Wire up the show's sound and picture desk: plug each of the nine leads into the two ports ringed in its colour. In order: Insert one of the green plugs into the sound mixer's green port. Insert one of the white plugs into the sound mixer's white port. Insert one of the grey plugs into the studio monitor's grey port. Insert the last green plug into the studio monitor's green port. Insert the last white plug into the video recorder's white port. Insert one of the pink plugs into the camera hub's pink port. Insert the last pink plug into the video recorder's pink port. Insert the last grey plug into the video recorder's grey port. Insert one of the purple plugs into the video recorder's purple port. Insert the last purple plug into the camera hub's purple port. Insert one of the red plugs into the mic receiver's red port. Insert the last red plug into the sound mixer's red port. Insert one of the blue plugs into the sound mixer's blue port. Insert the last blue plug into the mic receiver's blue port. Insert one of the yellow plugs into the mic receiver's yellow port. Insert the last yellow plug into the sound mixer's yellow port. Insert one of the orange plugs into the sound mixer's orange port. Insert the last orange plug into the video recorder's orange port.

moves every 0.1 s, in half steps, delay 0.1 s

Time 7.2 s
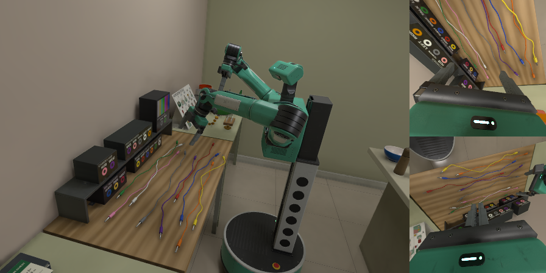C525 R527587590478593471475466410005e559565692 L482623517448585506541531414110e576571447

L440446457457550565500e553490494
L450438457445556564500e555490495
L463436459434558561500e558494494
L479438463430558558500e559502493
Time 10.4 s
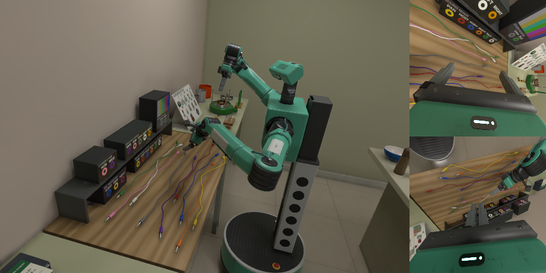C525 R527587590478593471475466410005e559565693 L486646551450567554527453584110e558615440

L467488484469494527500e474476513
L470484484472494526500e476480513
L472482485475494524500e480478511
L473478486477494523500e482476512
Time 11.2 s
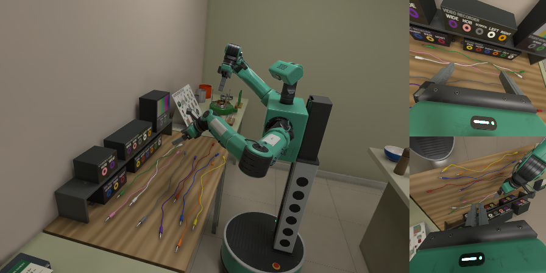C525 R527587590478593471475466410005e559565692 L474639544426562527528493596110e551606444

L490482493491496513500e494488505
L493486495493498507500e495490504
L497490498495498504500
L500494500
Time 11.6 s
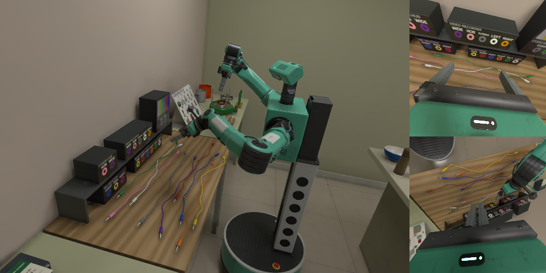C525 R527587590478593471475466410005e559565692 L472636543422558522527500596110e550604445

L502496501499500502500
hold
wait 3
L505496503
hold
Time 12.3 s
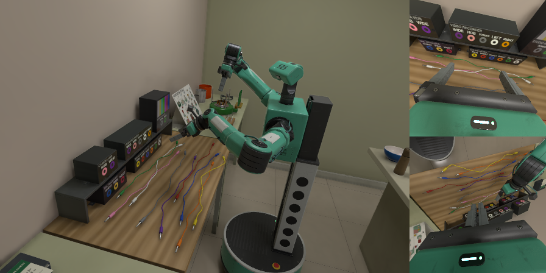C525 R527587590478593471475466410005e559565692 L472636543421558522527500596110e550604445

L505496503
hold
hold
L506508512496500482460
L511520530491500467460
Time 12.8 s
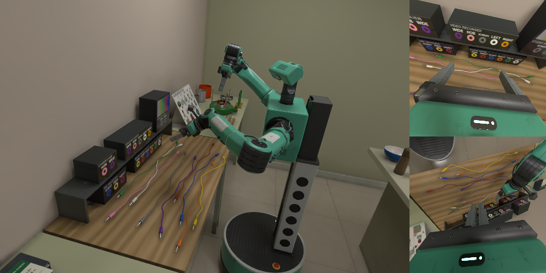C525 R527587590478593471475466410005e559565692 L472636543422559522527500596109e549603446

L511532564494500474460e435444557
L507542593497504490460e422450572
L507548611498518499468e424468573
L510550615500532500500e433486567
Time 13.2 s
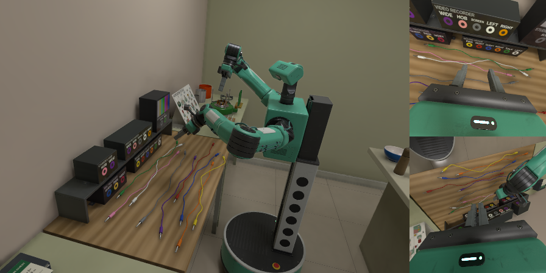C525 R527587590478593471475466410005e559565693 L474644558432570521529500596029e534593460

L511550616500542500500e439496562
L513550617500548500500e441502563
L514550618502550501500e443508567
L514550618502550501500e445510571
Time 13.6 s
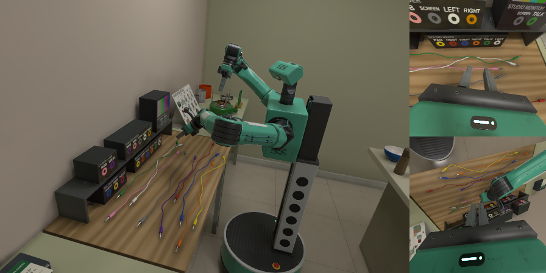C525 R527587590478593471475466409005e559565692 L475655582442571540556500583028e522593473

L514550618502550501500e446512577
L513548617502552501500e448512583
L514550615500552500500e451508590
L512550611500550500500e456500596
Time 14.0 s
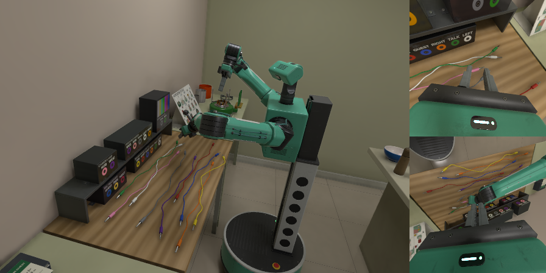C525 R527587590478593471475466410005e559565692 L478666606459571558582500558028e511594491

L502548597502544501500e465494598
L493544583502538501500
L486540568500534503500e475510580
L477536557500530503500e474562540
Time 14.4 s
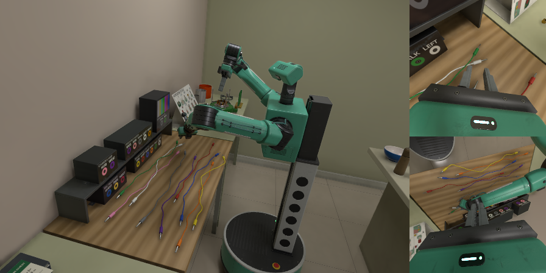C525 R527587590478593471475466410005e559565692 L477677625479571567595500530028e505593510

L469538544502528501500e474614513
L467536533503524500500e480620508
L468530524502518501500e487596511
L476520517502510501500e494562513
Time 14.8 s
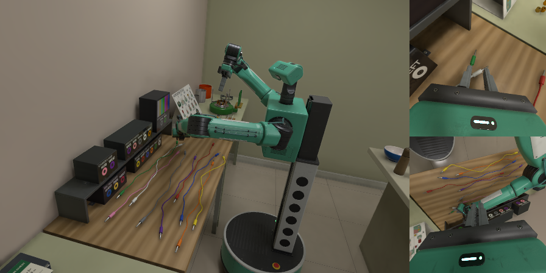C525 R527587590478593471475466410005e559565692 L471685634492570570599500512028e501614513

L487510511
L494504505
L499498502499500502500
hold
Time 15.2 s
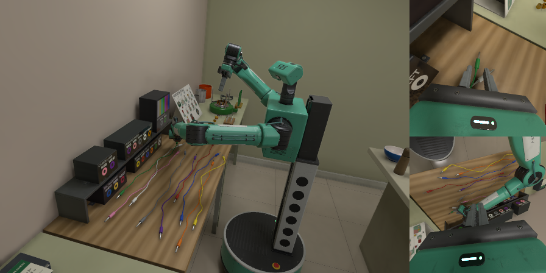C525 R528587590478593471475466410005e559565692 L468687636493570571600500509028e500618514

hold
hold
L502506514500504500500
L500516527500508500500
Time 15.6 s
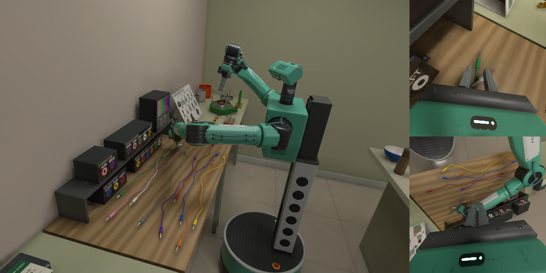C525 R527587590478593471475466410005e559565692 L468687636493571571600500509028e500618515

L499526536500508500500
L497526535500506500500
L501520523
L502508511
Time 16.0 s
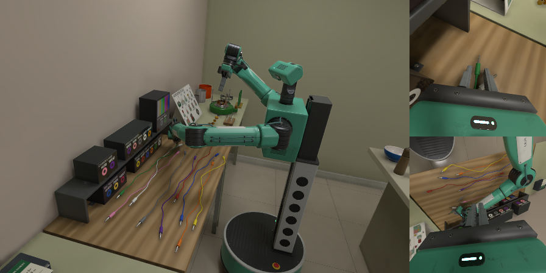C525 R527587590478593471475466410005e559565692 L467693643498571571600500504028e499625522

hold
hold
hold
hold
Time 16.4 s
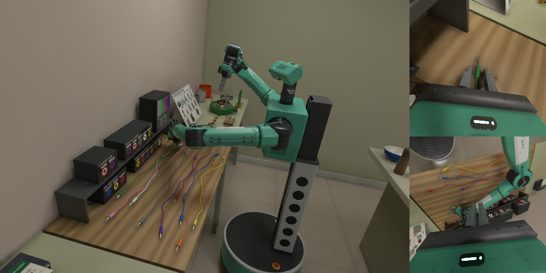C525 R527587590478593471475466410005e559565692 L467694644497571571600500504028e499625522

L502498501
L502500501
L503502500
L503506500
L503508500
L502508501
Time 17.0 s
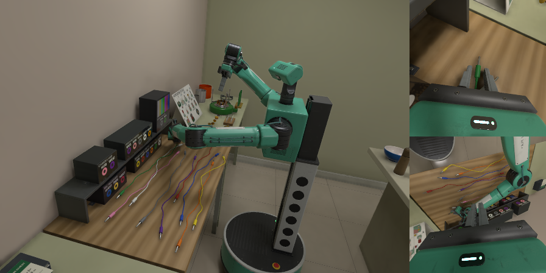C525 R527587590478593471475466410005e559565692 L467695644497571571600500504028e499626522

L502506501
L503506500
L503498500
hold
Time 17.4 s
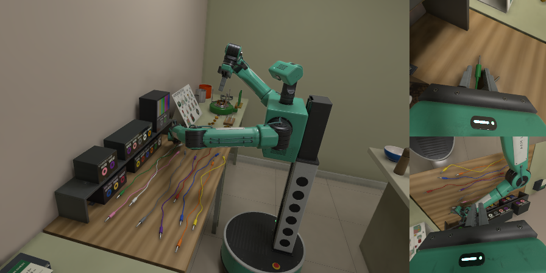C525 R528587590478593471475466410005e559565692 L467696644497570571600500504028e499627523

hold
hold
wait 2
L503498500500500500472
hold
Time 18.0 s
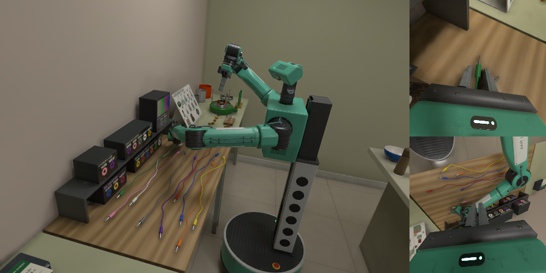C525 R527587590478593471475466410005e559565692 L467696644497571571600500504026e499627523

hold
hold
hold
hold
L505484493
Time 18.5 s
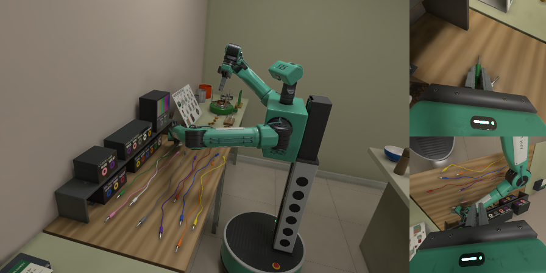C525 R527587590478593471475466410005e559565692 L467696644497571571600500504012e499627522

L506468487499496502500
L509450477499482502500
L509440470500468500500
L505450472500464500500e512366511
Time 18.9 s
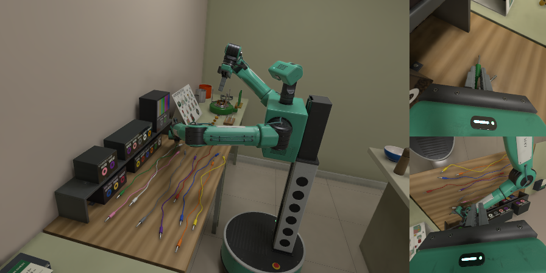C525 R527587590478593471475466410005e559565692 L468689641491571570599500512012e500613519

L502470477498466499500e515384530
L501484481498468499500e512430521
L501486478498464499500e502496487
L497482466500454500500
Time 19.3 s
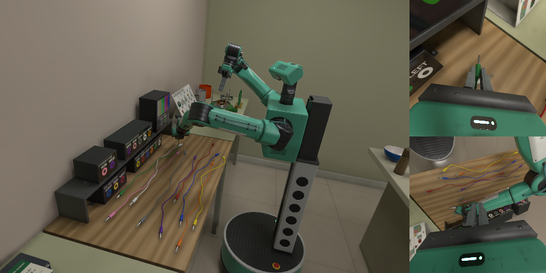C525 R528587591478593471475466410005e559565692 L468683636475571566593500536012e502597521

L492480453500442500500
L490482449502436501500e498540469
L490488449502436501500e498528486
L490496449502436501500e496522502
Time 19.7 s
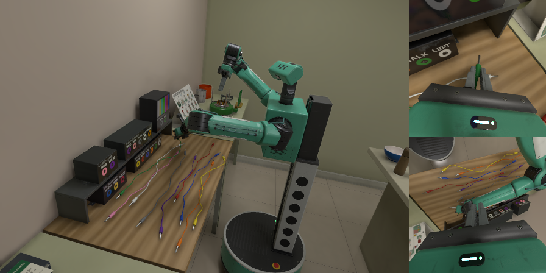C525 R527587590478593471475466410005e559565692 L466680626451571550571500570012e502605513

L489500446500436500500e496512509
L488506438500440500500e496514512
L481512433500446500500e498514503
L461522433498466499500e500518486
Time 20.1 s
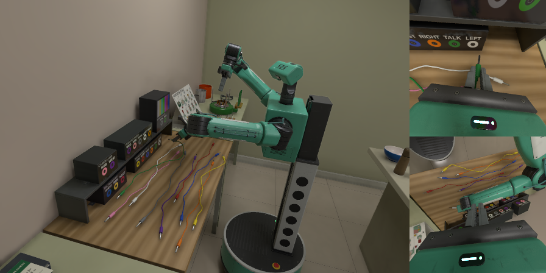C525 R527587590478593471475466410005e559565692 L463680614434570525535500594012e501608513

L447530443e504516471
L446528469
L457518494
L474510506
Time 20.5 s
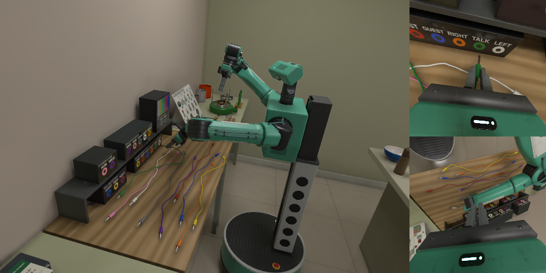C525 R527587590478593471475466410005e559565692 L453686605432571518525500597012e501611510

L489504505
hold
hold
hold
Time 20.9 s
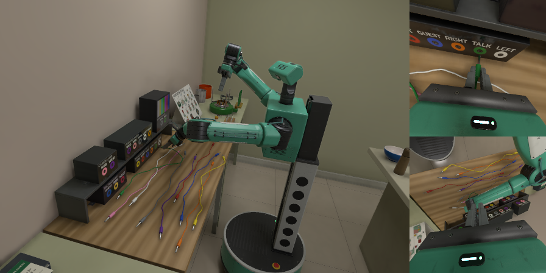C525 R527587590478593471475466410005e559565692 L450687605432571518525500597012e501612511

hold
hold
L499496502
L496496502502500501500
L493496503
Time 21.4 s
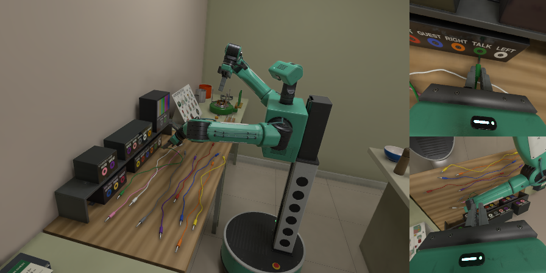C525 R527587590478593471475466410005e559565692 L449687606432571518525500597012e501612511

L492498501
L490498503
L492498504
L492496504
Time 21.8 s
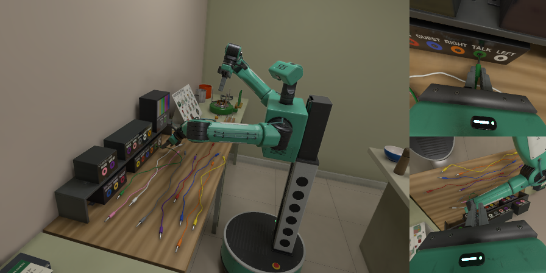C525 R527587590478593471475466410005e559565692 L447687606432571518525500597012e501612511

L490496503
L493498503
hold
hold
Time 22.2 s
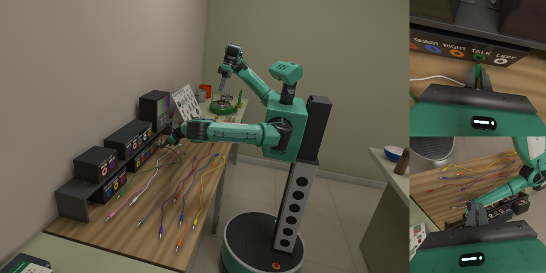C525 R527587590478593471475466410005e559565692 L445687606432571518525500597012e501613512

L502498501
L493496503
L487496505
L481496506499500502500
L475496507499500504500
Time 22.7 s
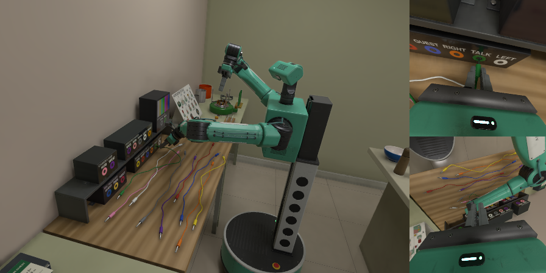C525 R528587590478593471475466410005e559565692 L445687607432571518525500597012e501613513

L473496508
hold
hold
hold
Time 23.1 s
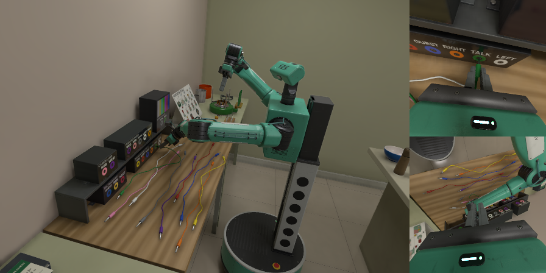C525 R528587590478593471475466409005e559565692 L445687607432571517525501597012e501613513

L486498502503500510500
L497500498504500512500
L501500498
L503498500
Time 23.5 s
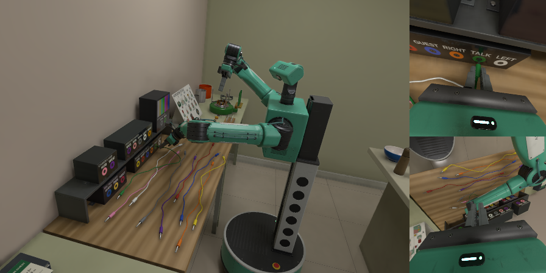C525 R527587591478593471474466410005e559565692 L444687607429568518525500597012e501614512

L492496501e499496509
L479496505500502503500e498496513
L479496505e499500509
hold
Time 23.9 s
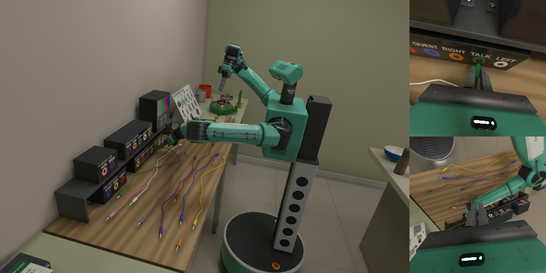C525 R528587590478593471475466410005e559565692 L442687607429568519526500597012e501614513

hold
hold
L486496502
L483496503
L483496503
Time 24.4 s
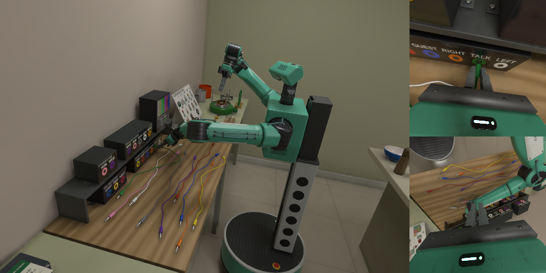C525 R528587590478593471475466410005e559565692 L442687607429568519526500597012e501614514

hold
hold
hold
L480496503
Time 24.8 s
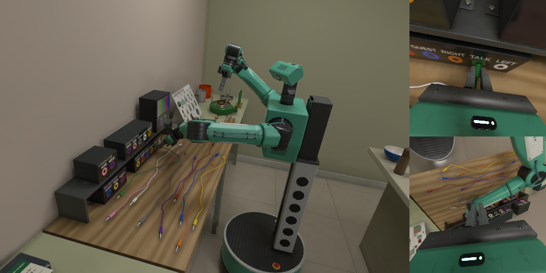C525 R528587590478593471475466410005e559565692 L441687607429568519526500597012e501614514

L472496505
L474496506
hold
hold
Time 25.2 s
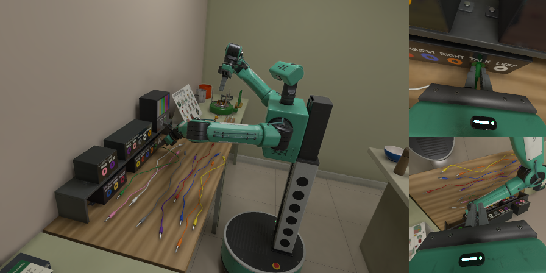C525 R528587590478593471475466410005e559565692 L440687608429568519526500597012e500614515

hold
L494496498
L505496496502498501500
L510496497
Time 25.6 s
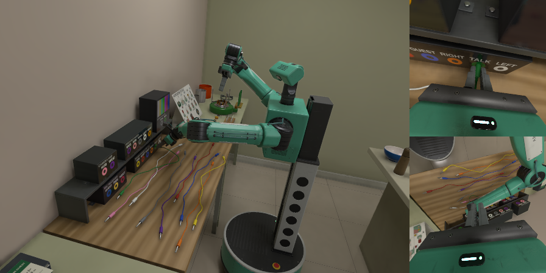C525 R527587590478593471474466410005e559565692 L440687608429568519526500597012e500614514

L510496497
hold
hold
hold
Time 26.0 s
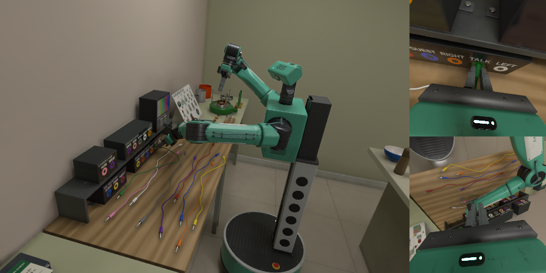C525 R527587590478593471475466410005e559565692 L440687608429567519526500597012e500615513

L503496500500500500500
hold
hold
hold
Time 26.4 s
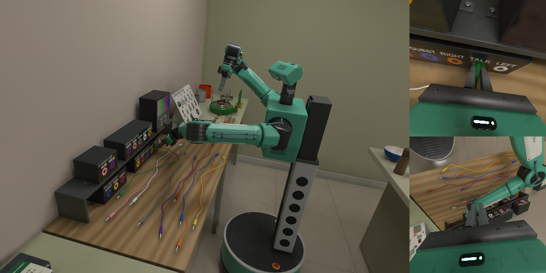C525 R528587590478593471475466410005e560565692 L440687608429567519526500597012e501615513

L503498500500500500500
hold
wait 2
L503498500500500500516
hold
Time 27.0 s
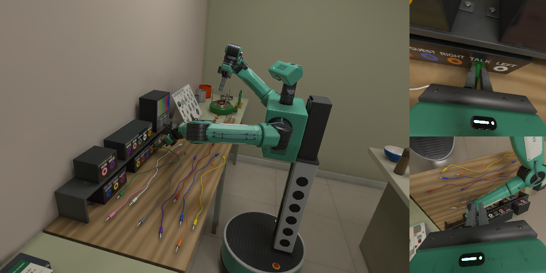C525 R527587590478593471475466410005e560565692 L440687608429567520526499597012e501615513

hold
hold
hold
L511492498498500499500
L526482494497500493500
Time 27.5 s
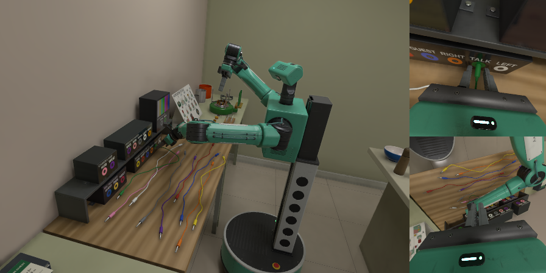C525 R527587590478593471475466410005e559565692 L440687608429568519526500597028e501614513

L548460487497500493500
L570438481e511458471
L579424478498500499500e514450466
L575424480e515454469
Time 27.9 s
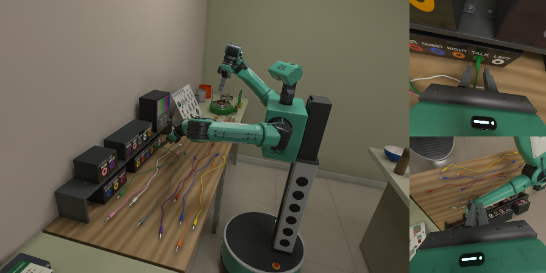C525 R527587590478593471475466410005e559565692 L451678605431570519526500597028e503606507

L563438483e513464475
L549452490
L532470493
L517482497
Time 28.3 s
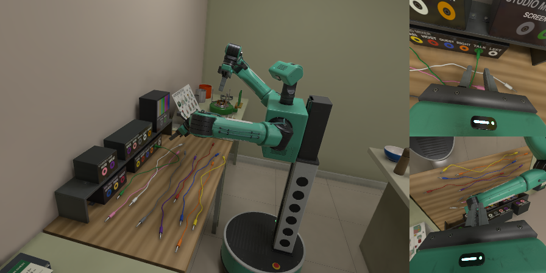C525 R527587590478593471475466410005e559565692 L463666602431570519526500597028e505600502

hold
L504496501
hold
hold
L502498504
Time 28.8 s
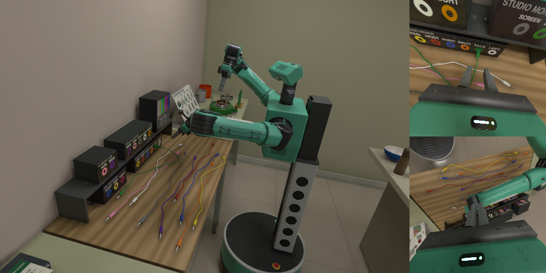C525 R527587590478593471475466410005e559565692 L464665601432571518526500597028e505600502

L503498517
L503500534
L504510564500504500500e483506562
L504522584500510500500e481512575
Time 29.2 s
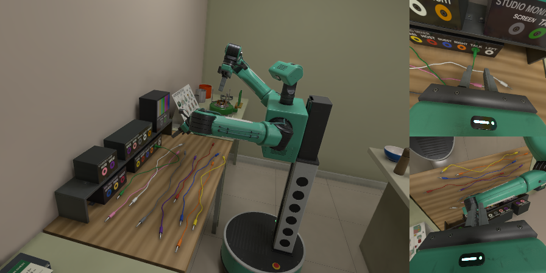C525 R527587590478593471475466410005e559565692 L464666608432571519527500596028e503600509

L507524573500530500500e489516536
L506518546500550500500e499516487
L507512525502560501500e505512465
L507512517502562501500e508508461
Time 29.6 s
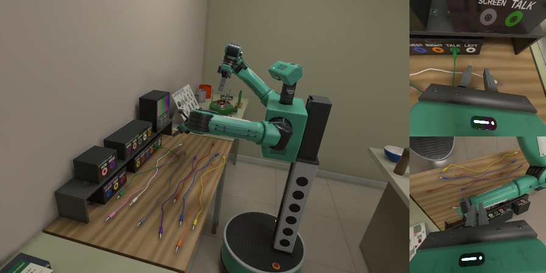C525 R527587590478593471475466410005e559565692 L465671620440571538554500584028e503603511

L509514519500562500500e508502469
L508516520500562500500e507492480
L509516519500558500500e506478492
L510514514500554500500
